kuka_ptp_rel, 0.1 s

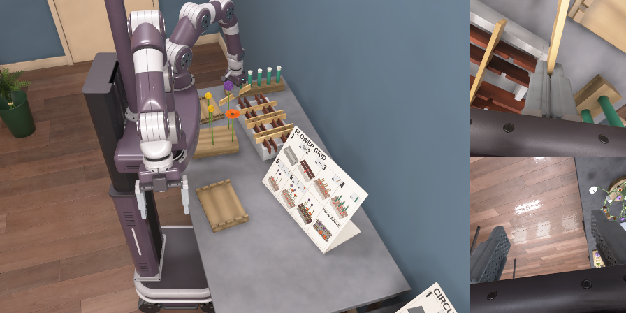R joints 82 -18 15 121 0 41 0, 103 -497 575, 5 -35 -94, 99 14 0, 94. L joints 56 55 36 73 -2 16 -12, 280 514 150, -1 0 -100, -67 74 1, 5. Torso joints 889. Base. Camera 276 -1140 1442, 0 69 -72, 100 0 0

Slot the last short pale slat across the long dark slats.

L: PTP_REL {A1 -1.99, A2 1.75, A3 -1.31, A4 -2.11, A5 0.25, A6 1.66, A7 -2.22}
L: GRIP(0.0)
